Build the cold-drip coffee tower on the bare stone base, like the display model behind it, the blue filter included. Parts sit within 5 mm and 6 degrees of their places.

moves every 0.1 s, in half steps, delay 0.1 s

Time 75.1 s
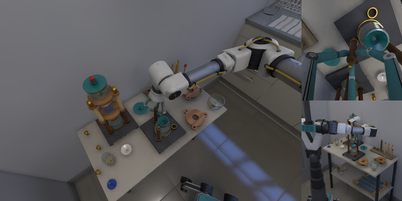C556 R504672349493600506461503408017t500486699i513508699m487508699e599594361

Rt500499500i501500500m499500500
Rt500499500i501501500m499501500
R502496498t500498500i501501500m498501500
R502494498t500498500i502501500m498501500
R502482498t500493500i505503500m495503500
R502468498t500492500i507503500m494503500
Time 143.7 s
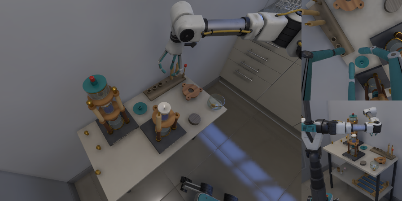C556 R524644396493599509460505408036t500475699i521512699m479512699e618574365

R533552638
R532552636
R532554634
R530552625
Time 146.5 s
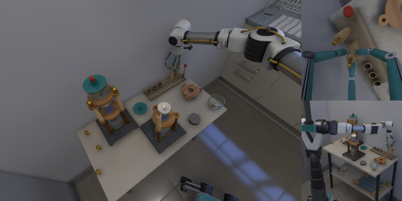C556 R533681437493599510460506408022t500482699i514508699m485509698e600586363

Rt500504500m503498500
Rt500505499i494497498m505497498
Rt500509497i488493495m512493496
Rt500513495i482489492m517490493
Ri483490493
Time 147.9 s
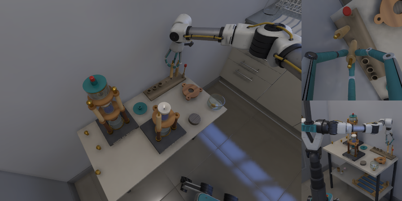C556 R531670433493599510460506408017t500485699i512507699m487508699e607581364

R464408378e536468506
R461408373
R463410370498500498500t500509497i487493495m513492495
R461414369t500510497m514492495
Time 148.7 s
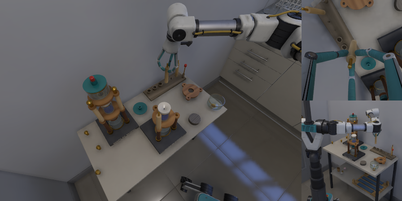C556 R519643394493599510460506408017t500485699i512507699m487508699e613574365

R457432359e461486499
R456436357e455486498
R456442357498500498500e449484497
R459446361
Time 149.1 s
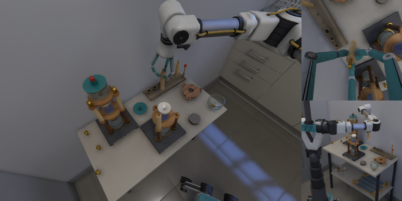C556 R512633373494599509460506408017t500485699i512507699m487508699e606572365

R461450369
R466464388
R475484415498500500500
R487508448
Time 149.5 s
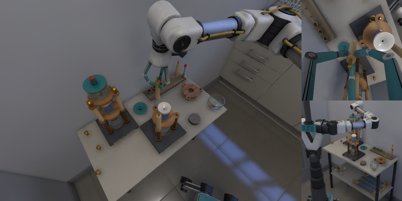C556 R505626354494599509460506408017t500485699i512507699m487508699e597570364

R495524472
R500524488498500500500
hold
hold
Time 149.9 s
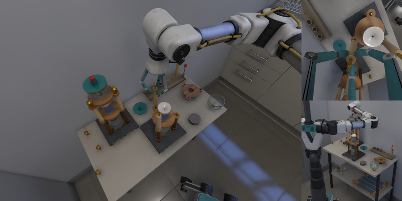C556 R504630349494600508460505408017t500485699i512507699m487508699e596571364

hold
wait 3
R500498498
hold
hold
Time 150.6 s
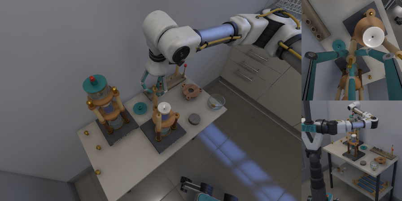C556 R504630349494600507460504408017t500485699i512507699m487508699e596572364

hold
R502498498
R502502498
R504508497500500502500
R503510495
R503512495499500504500
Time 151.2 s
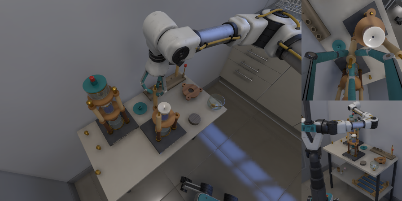C556 R504631349494600507460504408017t500485699i512507699m487508699e597572364

R503512495
R504512497
R504512497
R502512498
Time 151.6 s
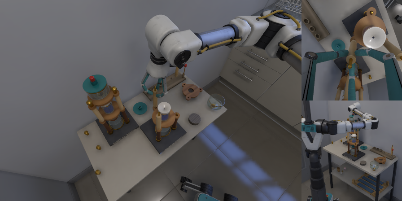C556 R504634349492599507460503408017t500485699i512507699m487508699e598573364

R501512496
R501512496
R501512496
R500512498
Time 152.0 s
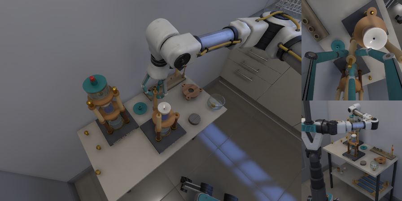C556 R504636349492599507460503408017t500485699i512507699m487508699e599574364

R500510498
R500508498
hold
Rt500509497i487493495m513491495
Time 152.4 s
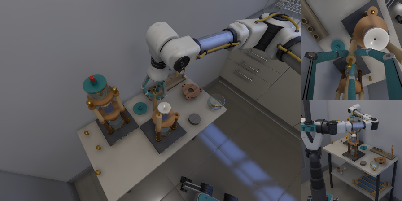C556 R504638349492599507460503408017t500485699i512507699m487508699e599574364

Rt500510497i485492494m515490494
Rt500511496i484491493m516489493
hold
Ri485492494
Rt500506498i492496497m508495497
Rt500500501i500500501m500501500
R504498497t500499500i501501500m499501500
Rt500498500i501501500m499501500
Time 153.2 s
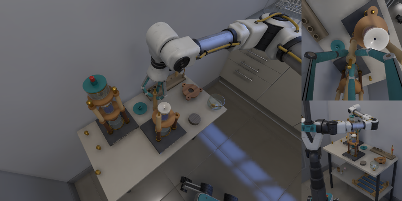C556 R504638349492599507460503408020t500484699i513508699m485509699e599575364

Rt500498500i502501500m499500500
R501496496t500497500i502501500m498501500
R501488496t500493500i508504500m494503500
R501474496t500494500
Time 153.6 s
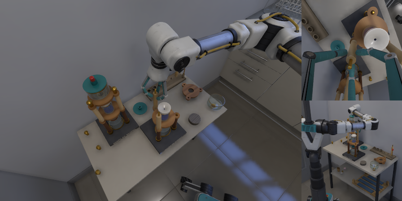C556 R504638349492599507460503408027t500479699i516510699m482510699e599575364

R501454496
R499434496t500498500m498501500
R500420498e492468499
R502416500
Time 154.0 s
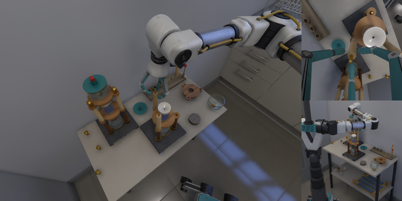C556 R504630349492599507460503408037t500475699i521513699m478512699e598572364

R508430513t500501500i498498500m503499500
R518458533t500506499i492495498m509495498
R530488564t500500501i499499500m501499500
R539510593502500500500t500499501i502501501m498501501
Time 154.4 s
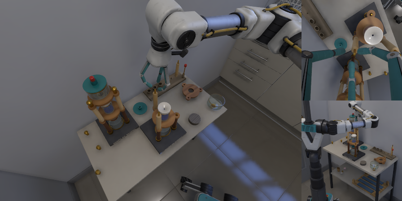C556 R506622353492599507460503408027t500478699i516509698m484509698e600569364

R549524615
R555532626
R558536632
R558538632
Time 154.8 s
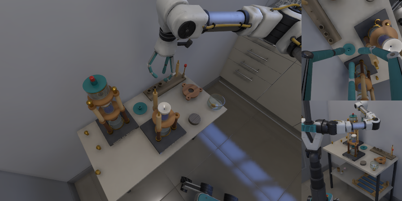C556 R513626372492599507460503408035t500476700i520512700m479512700e610570365

R556542632e553502501
R556544630504500499500e542506499
R556548630e531504501
R555552628
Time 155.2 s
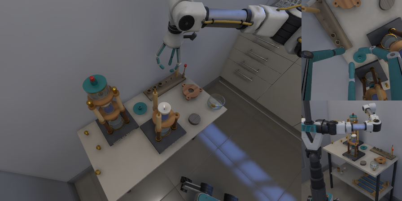C556 R522633393493599507460504408035t500476700i520512700m479512700e617571365

R555556626
R553556625
R555560624
R552562623504500501500
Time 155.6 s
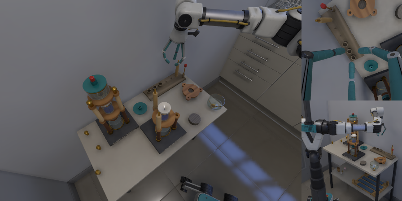C556 R530643413493599507460504408035t500476700i520512700m479512700e618573365

R554566620
R552568621
R551568615
R545564608
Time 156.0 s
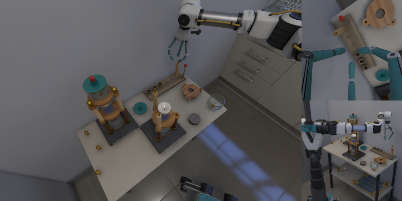C556 R539654433492599508461505408035t500476700i521512700m479512700e614576365

R537558585504500499500
R528550554e444516496
R517538525e464516494
Re477510496
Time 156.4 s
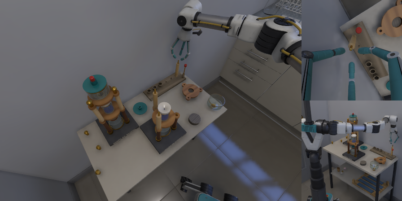C556 R543663444493599509461505408035t500476700i521512700m479512700e607579365

hold
hold
hold
hold
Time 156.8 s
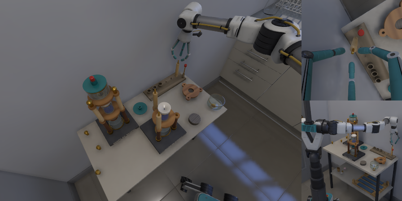C556 R544664445493599510461506408035t500476700i521512700m479512700e607580365

R501496496
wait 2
R499506496
R497518496
R497538494
R497552494
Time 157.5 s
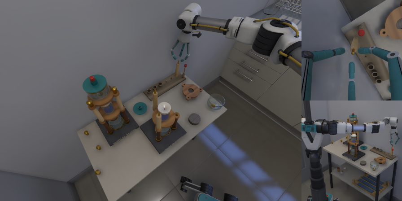C556 R543667445493599510461506408035t500476700i521512700m479512700e605581364

R501562496
R501564496t500503500i497498500m503498500
R501556496t500509500i495497500m505497500
R501544494t500506500
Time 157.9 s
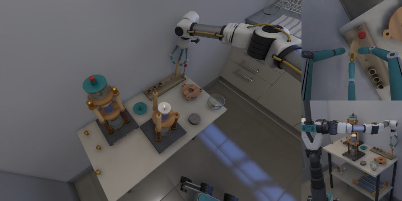C556 R543677445493599510461506408029t500479700i518510700m482510700e601585363

R503526493t500505500i495497500m505497500
Ri498499500m502499500
Rt500506499i493496498m507496498
Rt500511496i488493495m512493495
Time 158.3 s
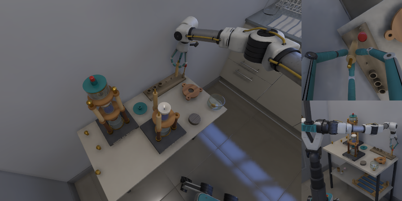C556 R543681445493599510461506408020t500484700i514508700m486508700e600587363

Rt500514495i483490493m518490493
hold
hold
Rt500511496i483491493
hold
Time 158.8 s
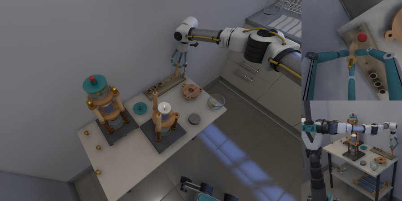C556 R543681445493599510461506408017t500486699i513508699m487508699e600587363

R503492491
hold
hold
hold
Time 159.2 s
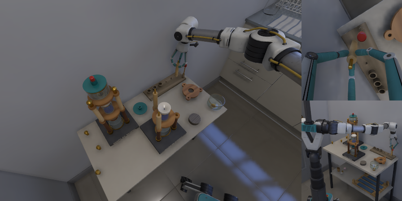C556 R543681445493599510461506408017t500487698i513508699m487507699e601587363

hold
R501484494
R503468493
R502446487m518492493
R500432476e528468509
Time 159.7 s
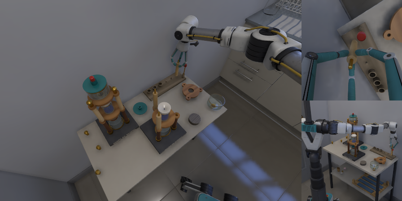C556 R543678444493599510461506408017t500487698i513508699m487508699e603585363

R497424448500502500500
R494426418
R491426392
R491424378498500500500
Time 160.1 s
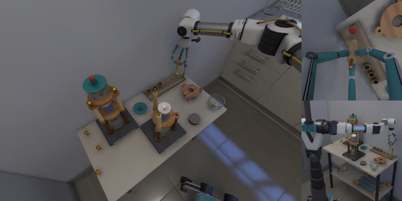C556 R542667435493599510460507409017t500487698i513508699m487508699e615579365

R488424372
R487422370
R485424369
R487426368498500498500
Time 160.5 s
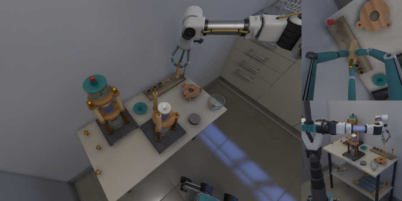C556 R539655415493599510460506409017t500487698i513508699m487508699e626575364

R486428366
R486430366
R486434364
R486436364
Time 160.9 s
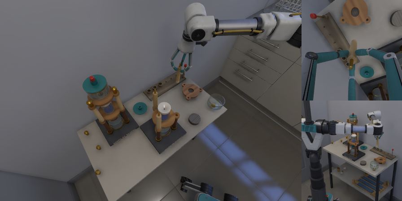C556 R537644395493599510460506409017t500487698i513508699m487508699e631573364

R488440362496500499500
R485444360
R485446358e487488504
R485448358
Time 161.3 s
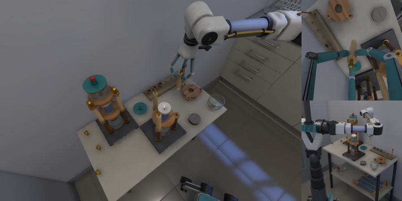C556 R534636374493599509460505409017t500487698i513508699m487508699e630572364

R485450358
R487454358
R486456362498500498500
R486462373
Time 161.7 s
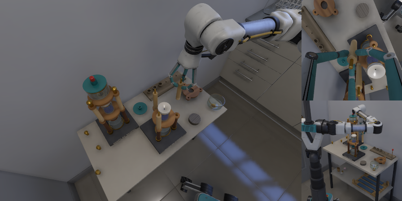C556 R531629352494599508460505409017t500487698i513508699m487508699e625570365

R490476396t500510497i482492493
R492496422
R498516452
R500526476
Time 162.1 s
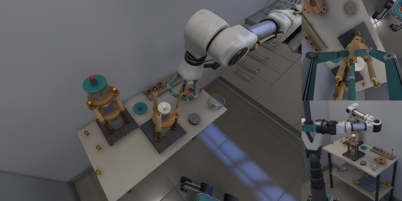C556 R530627338494600508460505409017t500487698i513508699m487508699e618570365

R500524490
hold
hold
hold
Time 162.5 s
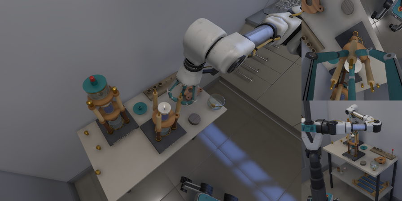C556 R530630337494600507460505409017t500487698i513508699m487508699e618571365

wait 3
R502498498
hold
R500500498m519492492
hold
R500498498
hold
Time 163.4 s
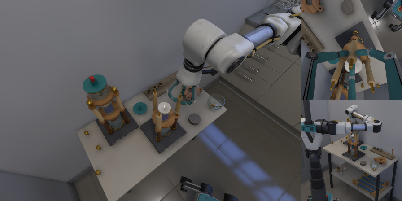C556 R529631338494600507460504409017t500487698i513508699m487508699e618571365

hold
R504500497
R504504497500500502500
R506508497498500502500
R508510499499500504500
R508512499
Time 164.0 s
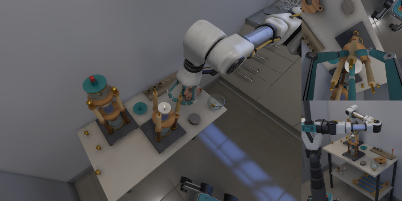C556 R530632338493600507460504408017t500487698i513508699m487508699e619572365

R506512499
R502512498
R500512498
R502512498
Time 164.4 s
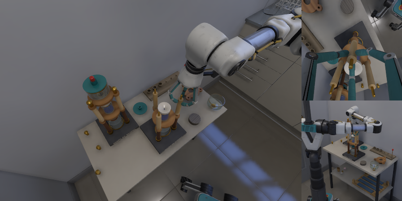C556 R530634338492599507460503408017t500487698i513508699m487508699e621572365

R502512498
R501512496
R501512496
R501512496
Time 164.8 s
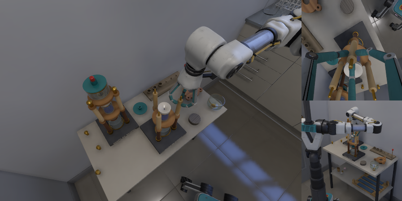C556 R530636338492599507460503409017t500487698i513508699m487508699e621573365

R501510496
R502506498
hold
hold
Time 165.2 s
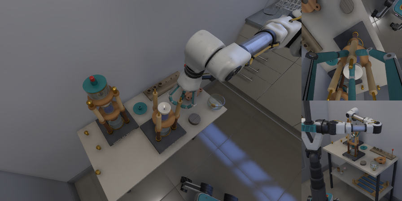C556 R530638338492599507460503409017t500487698i513508699m487508699e621573365

Rt500507498i487494495m514494495
R501498496t500502500i496498499m505498499
Rt500499500i501500500m499500500
Rt500499500i501501500m499501500
R502496498t500498500i501501500m499501500
R502494498t500498500i502501500m499501500
R502480498t500494500i505503500m495503500
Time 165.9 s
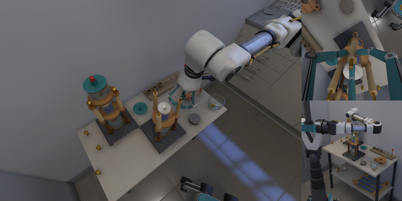C556 R530638338492599507460503408022t500484699i515510699m485510699e621573365

R502464498t500492500i506503500m494503500
R499440496e502478502
R499422496t500496500m497501500
R502416500i501500500
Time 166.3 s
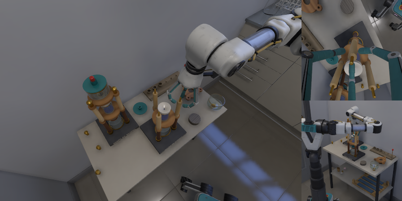C556 R530631338492599507460503409036t500476699i521513699m479513699e621571365

R505424505t500496500i503501500m497501500
R515454526t500491500i508504500m493504500
R526490546498500498500t500486500i512507500m488507500
R540528574t500484500i514508500m485508500
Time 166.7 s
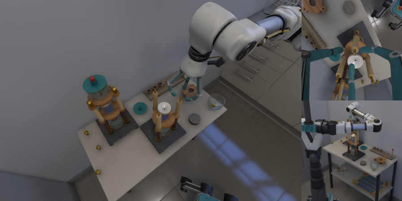C556 R532622341492599507460503408053t500466699i528516699m472516699e622568365

R549558595497500496500t500483500i515509500m485509500
R553582602t500483500i515509500m485509500
R551596603497498496500t500483500i516509500m485509500
R550606599t500483501i516509500m484509500
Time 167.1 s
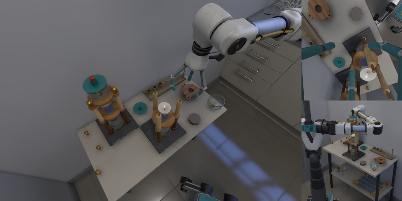C556 R539633356494600504460502408097t500444699i547527700m453527700e634570363

R548610597497500496500t500484501i514508500m486508500
R549614595t500490500
R547614595500500498500
R547614595500500498500m498501500
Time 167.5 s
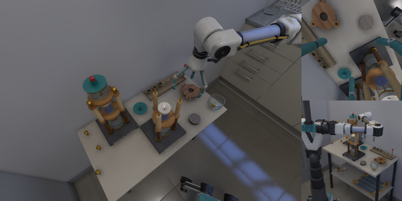C556 R547651371496600502460501408129t500429700i561535700m439535700e641571361

R549612593500500498500
R547612595500500498500
R549612593499500496500
R547612595
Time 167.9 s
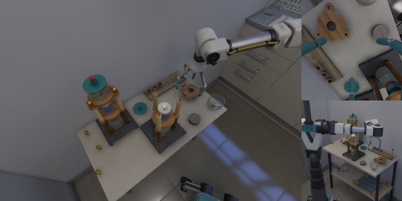C556 R554669386497600501460500408129t500429699i561535700m438536700e642572361

R547612593499500496500
R544610588
R540604578500500498500
R531586558
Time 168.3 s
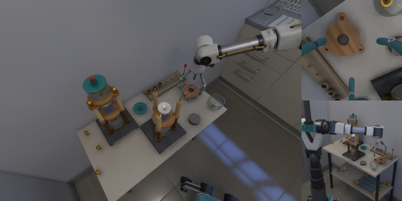C556 R561687401499600500460499408129t500429699i561535700m438536700e638576362

R520566533e463520509
R510540512e476512504
R503516504502500500500
hold
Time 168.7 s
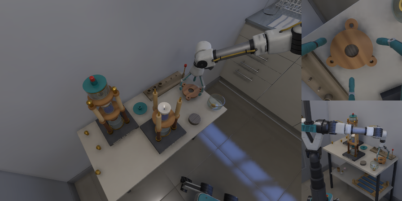C556 R564696405499600500460500408129t500429699i561535700m438536700e634579363

hold
hold
R501504496
R503514495
R503528495
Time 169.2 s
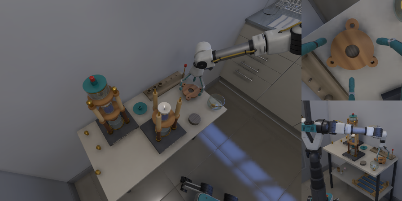C556 R564697405500600500460500408129t500429699i561535700m438536700e634579363

R503540495t500503500i498499500m502499500
R501538496t500505500i496498500m504498500
R501532496t500505500
R501518496500498500500t500505500i496498500m504498500
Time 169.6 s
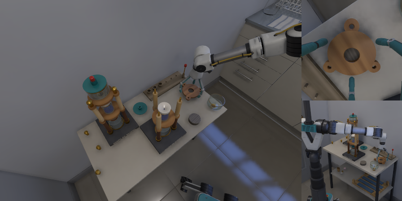C556 R564703405500600500460500408122t500433699i558534700m441534700e631581363

R502508498t500505500i496498500m504498500
Rt500505500i496497500m504498500
Rt500505500i496497500m504498500
Rt500505500i496497500m504497500
Rt500500501i500499500m500499500
